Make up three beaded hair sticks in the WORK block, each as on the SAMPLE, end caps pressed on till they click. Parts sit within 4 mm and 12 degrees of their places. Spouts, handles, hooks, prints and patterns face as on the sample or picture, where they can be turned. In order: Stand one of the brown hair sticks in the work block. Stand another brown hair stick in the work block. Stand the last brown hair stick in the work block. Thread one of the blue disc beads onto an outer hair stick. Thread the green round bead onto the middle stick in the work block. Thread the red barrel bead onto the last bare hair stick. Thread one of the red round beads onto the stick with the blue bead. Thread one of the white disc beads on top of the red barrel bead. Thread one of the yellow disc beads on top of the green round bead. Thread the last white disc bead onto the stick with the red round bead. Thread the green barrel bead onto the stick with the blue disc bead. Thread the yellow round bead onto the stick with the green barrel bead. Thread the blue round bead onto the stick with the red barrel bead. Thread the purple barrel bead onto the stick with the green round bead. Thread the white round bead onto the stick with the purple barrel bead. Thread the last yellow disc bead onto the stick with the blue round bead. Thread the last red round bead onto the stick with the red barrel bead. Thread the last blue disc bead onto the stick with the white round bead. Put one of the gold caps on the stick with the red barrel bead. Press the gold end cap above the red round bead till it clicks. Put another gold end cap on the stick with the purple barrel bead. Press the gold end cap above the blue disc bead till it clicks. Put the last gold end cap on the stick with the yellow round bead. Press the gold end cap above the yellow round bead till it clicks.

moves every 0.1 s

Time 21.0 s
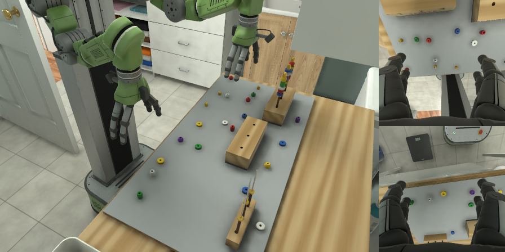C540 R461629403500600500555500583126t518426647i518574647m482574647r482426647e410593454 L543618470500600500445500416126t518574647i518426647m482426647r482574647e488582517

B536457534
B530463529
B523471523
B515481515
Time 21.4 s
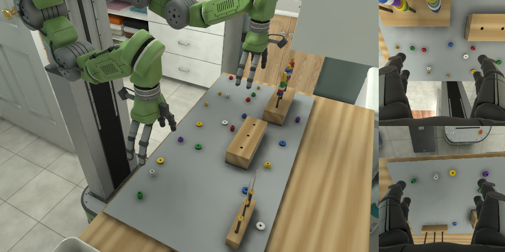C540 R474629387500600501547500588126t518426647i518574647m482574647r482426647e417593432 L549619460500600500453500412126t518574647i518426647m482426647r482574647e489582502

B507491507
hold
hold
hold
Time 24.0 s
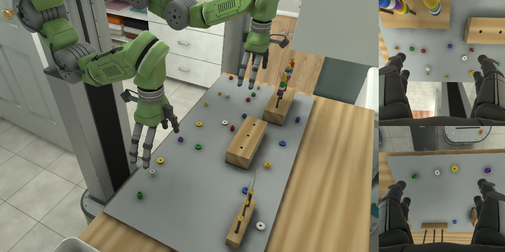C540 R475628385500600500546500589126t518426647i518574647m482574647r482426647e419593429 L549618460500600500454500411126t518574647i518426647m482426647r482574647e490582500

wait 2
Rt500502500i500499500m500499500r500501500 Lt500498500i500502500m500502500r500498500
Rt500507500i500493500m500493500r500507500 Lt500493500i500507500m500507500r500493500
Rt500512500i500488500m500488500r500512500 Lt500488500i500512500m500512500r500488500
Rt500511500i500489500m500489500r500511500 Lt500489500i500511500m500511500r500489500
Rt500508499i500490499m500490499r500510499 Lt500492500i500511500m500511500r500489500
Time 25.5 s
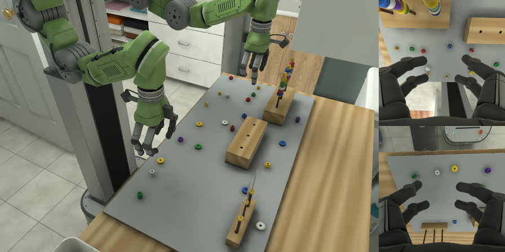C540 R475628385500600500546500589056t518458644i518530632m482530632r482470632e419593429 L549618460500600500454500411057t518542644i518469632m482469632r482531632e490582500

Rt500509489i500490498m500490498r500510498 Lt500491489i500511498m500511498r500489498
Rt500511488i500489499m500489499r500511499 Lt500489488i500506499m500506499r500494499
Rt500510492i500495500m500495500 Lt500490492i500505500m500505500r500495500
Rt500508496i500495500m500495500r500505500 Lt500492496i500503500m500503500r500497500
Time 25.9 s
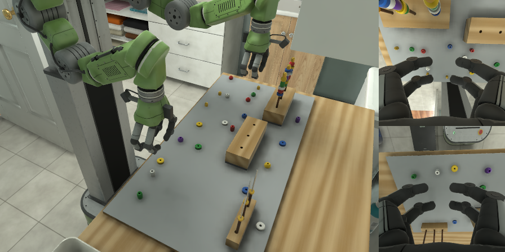C540 R475628385500600500546500589033t518472631i518520631m482520631r482481630e419593429 L549618460500600500454500411035t518528631i518477631m482477631r482523631e490582500

Rt500507499i500496500m500496500r500504500 Lt500494499
Rt500506500i500496500m500496500 Lt500495500
Rt500505500 Lt500496499i500501499m500501499r500499499
Rt500505500 Lt500495499i500505498m500505498r500495498
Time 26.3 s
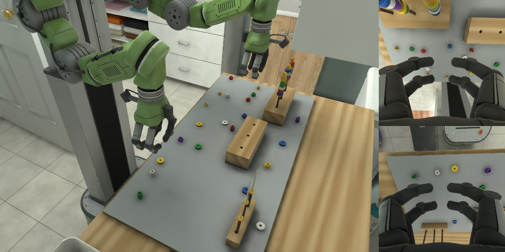C540 R475628385500600500546500589021t518479631i518516631m482516631r482484630e419593429 L549618460500600500454500411026t518522630i518479630m482479630r482521630e490582500

Rt500505500 Lt500501500i500501500m500501500r500499500
Rt500502498i500496498m500496498r500504498 Lt500500501i500499501m500499501r500501501
Rt500501499i500499500m500499500r500501500
Rt500501500i500501500m500501500r500499500 Lt500499500
Rr500498501 Li500499500m500499500r500501500
hold
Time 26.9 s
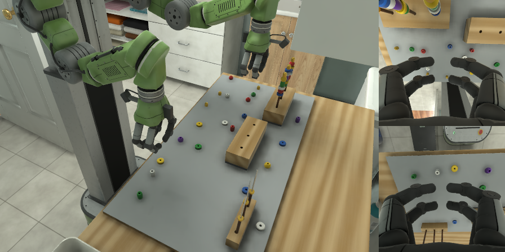C540 R475628385500600500546500589017t518483631i518516630m482516630r482484630e419593429 L549618460500600500454500411026t518521631i518479631m482479631r482521631e490582500

hold
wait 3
L500500503500498500500
L502500505500495499500
L503500508499493498500e499502504
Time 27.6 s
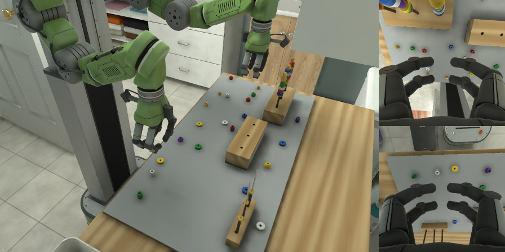C540 R475628385500600500546500589017t518483631i518516630m482516630r482484630e419593429 L550619461501600500458500409026t518521631i518479631m482479631r482521631e490583501

R500499500 L504501510499491498500e498501505
R506499496 L505501512499488498500e498501506
R515500489 L506501512499487498500e498501506
R528500480e526492480 L506502513499487498500e497500506
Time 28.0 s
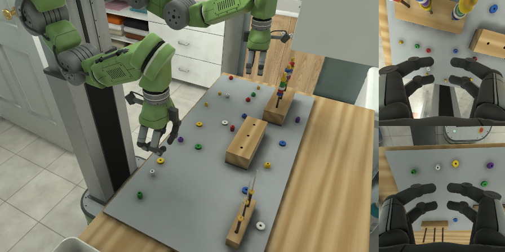C540 R478629383500600500546500589017t518483631i518516630m482516630r482484630e422593427 L552619465503600499473500404026t518521631i518479631m482479631r482521631e488583503

R538500474 L506502513500487497500e497500506
R531499479501495503500e521498484 L506502512500487497500e496500505
R517499489503488507500 L505502513500487498500
R509497494504485509500 L505501514500487497500
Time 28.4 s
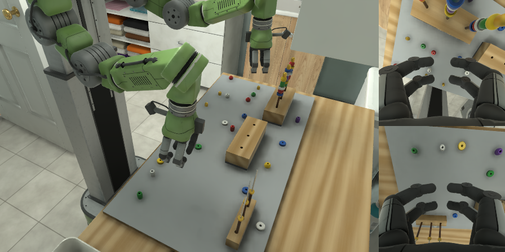C540 R491629374492600503536500593017t518483631i518516630m482516630r482484630e435588417 L556620471508600500495500400026t518521631i518479631m482479631r482521631e487583506

R507498497503485509500 L504502514500487497500
R507499497502485509500 L504501514500486497500
R508499496502485510500 L505501514500486497500
R509499496501484510500 L505502513500487498500
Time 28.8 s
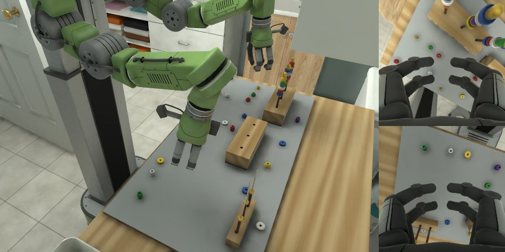C540 R494628372476597504513500599017t518483631i518516630m482516630r482484630e444579413 L558621477512599501515500401026t518521631i518479631m482479631r482521631e486586507

R509499496500484510500 L506502513501487498500
R508499497500485510500 L505502513501487498500
R508499497500485510500 L504501513501487497500
R509499497499485510500 L504501513501487497500
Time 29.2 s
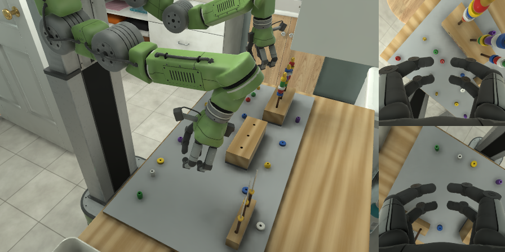C540 R498628370461592496490499599017t518483631i518516630m482516630r482484630e454572410 L561622483515599505535500406026t518521631i518479631m482479631r482521631e486588509

R509499497498485510500 L504501513501487498500
R509499497497485510500 L504501513501487498500
R509499497497484510500 L504502513501487498500
R509500497496484510500 L504502513502487497500
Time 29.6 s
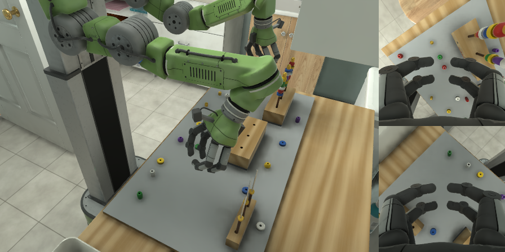C540 R502628368449584483467500594017t518483631i518516630m482516630r482484630e463568410 L563623488516598510553500415026t518521631i518479631m482479631r482521631e486589509

R509500497496485509500e516502505 L504501513502486497500
R509499498495485509500e514506506 L504501512502486498500
R510499498495485509500 L504501512502487498500
R510499498494485508500 L504501512502487498500
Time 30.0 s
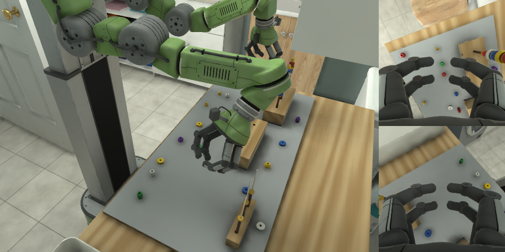C540 R507628366444575465447500585017t518483631i518516630m482516630r482484630e469569413 L566624494517597516569500428026t518521631i518479631m482479631r482521631e488591510

R509500498494484508500 L503502512502487498500
R509500498493484508500 L503502512502487498500
R510500498493485508500 L503501512502487498500
R510500498492485507500 L503501511502488499500
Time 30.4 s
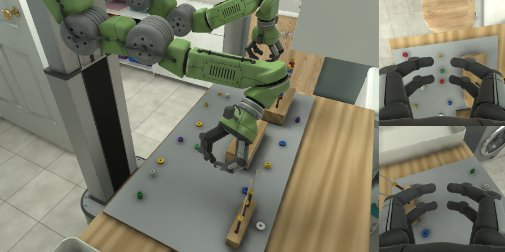C540 R511628365445565447431500572017t518483631i518516630m482516630r482484630e472571418 L567625498516596521581500441026t518521631i518479631m482479631r482521631e489592510

R509500499492484507500 L502501510502489499500
R508500499492484506500 L502500508501491499500
R509500499491485506500 L501500506501493499500
R509500499491485505500 L499500503501496499500
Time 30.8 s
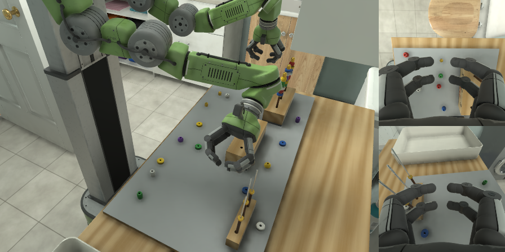C540 R517628364455550426414500552017t518483631i518516630m482516630r482484630e471576422 L569626502514596525588500453026t518521631i518479631m482479631r482521631e491591510

R509501499491484505500 L499500501
R508501499490484504500
R508500499490485504500
R508501499490485503500
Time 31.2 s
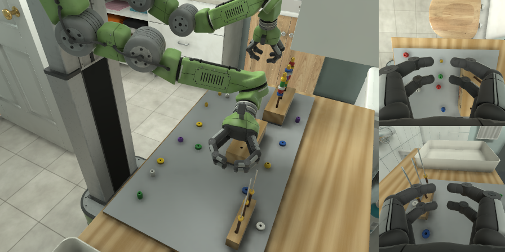C540 R522628363472535411405500530017t518483631i518516630m482516630r482484630e467582427 L569626502514596526589500454026t518521631i518479631m482479631r482521631e491591510

R508501499490485502500
R505501500493489501500
hold
R499499500499499500500
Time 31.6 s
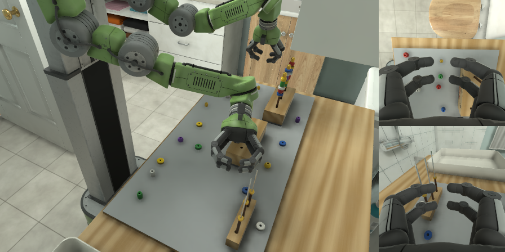C540 R524628363483528405402500518017t518483631i518516630m482516630r482484630e462586428 L569626502514596526589500454026t518521631i518479631m482479631r482521631e491591510

hold
hold
hold
hold
R497499499
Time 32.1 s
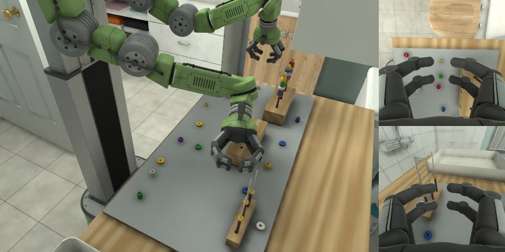C540 R524628363483527405402500518017t518483631i518516630m482516630r482484630e462586429 L569626502514596526589500454026t518521631i518479631m482479631r482521631e491591510

L498499499
hold
L499499500
R498499500
R500499500498498500500 L499499500
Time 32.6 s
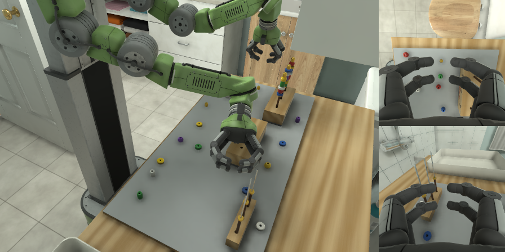C540 R524628362483527405402500518017t518483631i518516630m482516630r482484630e461586428 L569626502514596526589500454026t518521631i518479631m482479631r482521631e491591510

R504500500494492501500
R507501500491487501500
R508501500490485500500
R508500500489484500500
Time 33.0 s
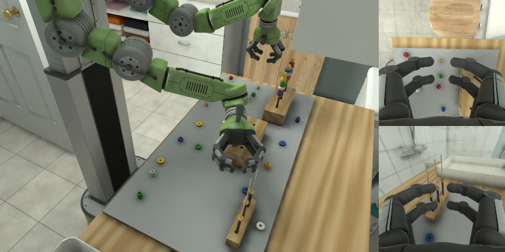C540 R527628362498516401400500502017t518483631i518516630m482516630r482484630e456591430 L569626502514596526589500454026t518521631i518479631m482479631r482521631e491591510

R507501499489484500500
R506501499490486499500
R505501500492489499500
R503500500495492499500
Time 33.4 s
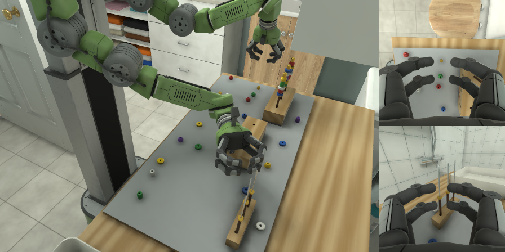C540 R531628362517503401401500483017t518483631i518516630m482516630r482484630e449595430 L569626502514596526589500454026t518521631i518479631m482479631r482521631e491591510

R500500500
hold
hold
R501499492501500500500
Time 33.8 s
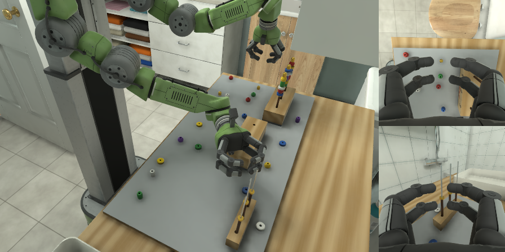C540 R532628362522500402402500478017t518483631i518516630m482516630r482484630e448596430 L569626502514596526589500454026t518521631i518479631m482479631r482521631e491591510

R503499484503500500500
R503500480504500501500
R503499480503500501500
R503499483
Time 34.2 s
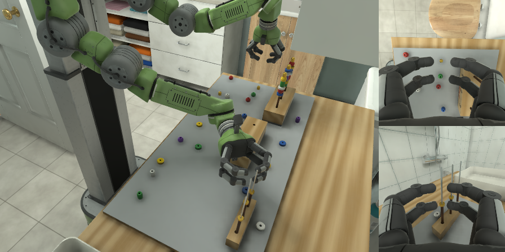C540 R534628354521504402402500479017t518483631i518516630m482516630r482484630e450595427 L569626502514596526589500454026t518521631i518479631m482479631r482521631e491591510

R502500487
R500499493
hold
hold
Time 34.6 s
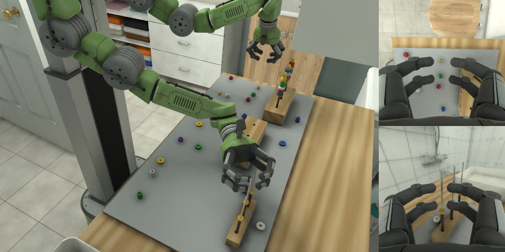C540 R534628351521505402402500479017t518483631i518516630m482516630r482484630e451595425 L569626502514596526589500454026t518521631i518479631m482479631r482521631e491591510

Rt500503500i500497500m500497500r500503500
Rt500506500i500495500m500495500r500505500
hold
Rt500504500i500495500m500495500r500505500
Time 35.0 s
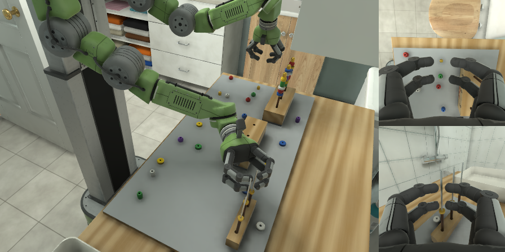C540 R534628351522505402402500478008t518489631i518512630m482512630r482488630e451595426 L569626502514596526589500454026t518521631i518479631m482479631r482521631e491591510

Rt500503500i500495500m500495500r500505500
Rt500503500i500495500m500495500r500505500
Rt500504500i500495500m500495500r500505500
Rt500504500i500499500m500499500r500500499
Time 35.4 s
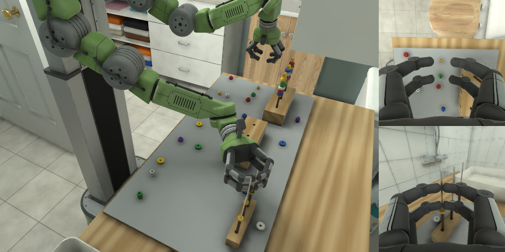C540 R534628351522505402402500478000t518492631i518508631m482508631r482492631e451595426 L569626502514596526589500454026t518521631i518479631m482479631r482521631e491591510

Rt500500499i500497498m500497498r500503498
Rt500502497i500494496m500494496r500506496
Rt500503496i500491494m500492494r500509495
Rt500505497i500492495m500492495r500509495
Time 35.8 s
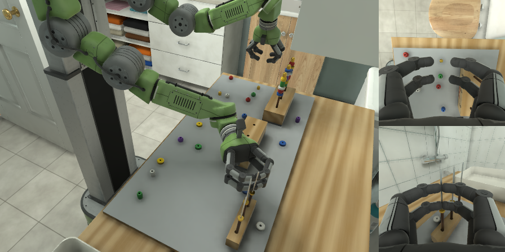C540 R534628351522505402402500478000t518493630i518507630m482507630r482493630e451595426 L569626502514596526589500454026t518521631i518479631m482479631r482521631e491591510

hold
Rm500492496
hold
R499498500
